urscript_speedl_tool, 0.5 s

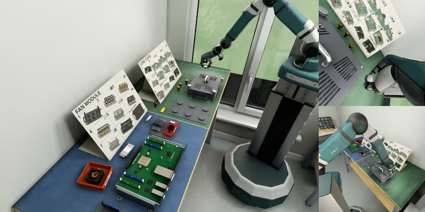R 347 735 1415, 9 97 21, -93 1 37, 10, tips 15 30 124, 15 64 125, 7 45 64. Base. Camera 832, 0 62 79, 100 0 0

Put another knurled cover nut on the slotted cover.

speedl(in_tool([0.049, 0.077, 0.033, -0.04, 0.00, -0.09]), a=5)
rq_move(255)
set_thumb([0.000, 0.000, 0.000])
set_index([0.000, 0.000, 0.000])
set_middle([0.000, 0.000, 0.000])
set_base([0.000, 0.000, 0.000])
